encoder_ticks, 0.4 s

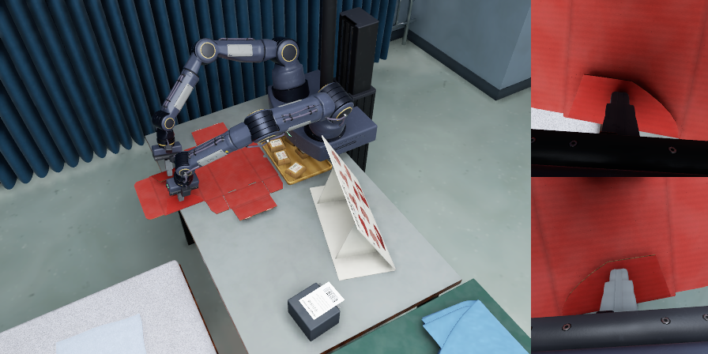R joints -1 75 14 55 -28 44 -67, 668 -48 806, 18 25 -95, 98 -6 17, 0. L joints 8 73 20 55 -34 47 -72, 670 102 804, 17 -26 -95, -99 -3 -17, 0. Torso joints 541. Base. Camera 827 1350 2132, -26 -64 -72, -90 43 -6
2039,2897,2203,2669,1730,2551,1284,0,2134,2883,2281,2679,1661,2577,1227,0,541,0,0,2048

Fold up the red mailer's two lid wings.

2047,2896,2207,2672,1732,2546,1277,0,2136,2883,2280,2679,1661,2576,1225,0,541,0,0,2048
